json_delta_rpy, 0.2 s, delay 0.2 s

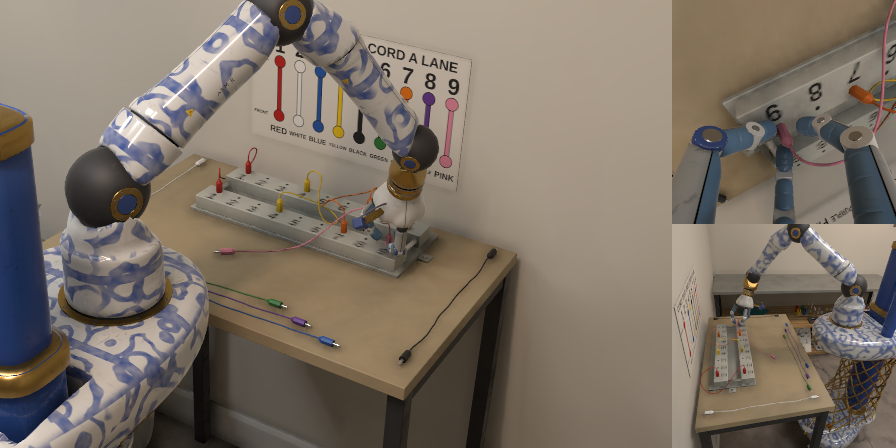R 552 -207 52, 34 26 -90, 71 56 43, 24, tips 0 -17 144, 19 11 146, -18 11 146. Base. Camera -867 -802 940, 78 39 -49, 47 -88 5

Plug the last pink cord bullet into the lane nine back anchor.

{"arm": {"position": {"x": -1.0, "y": 0.6, "z": 16.6}, "grip": 0.21, "thumb": {"thumb_x": 0.0, "thumb_y": 2.8, "thumb_z": -0.4}, "middle": {"middle_x": 1.8, "middle_y": -1.1, "middle_z": -0.4}}}
